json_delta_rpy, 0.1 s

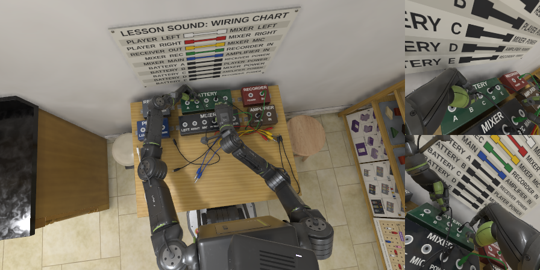R 580 -8 968, 49 1 -87, 87 -1 49, 6, tips 15 32 124, 16 62 126, 6 44 74, -10 40 66, -21 39 60. L 671 79 922, -24 -77 -60, -97 20 12, 0, tips 14 -39 125, 17 -51 126, 7 -44 65, -10 -43 58, -22 -41 53. Base. Camera 255 104 1965, 21 -3 -98, -14 -99 0

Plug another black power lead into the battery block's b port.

{"left": {"position": {"x": -1.0, "y": -1.3, "z": 0.1}}}
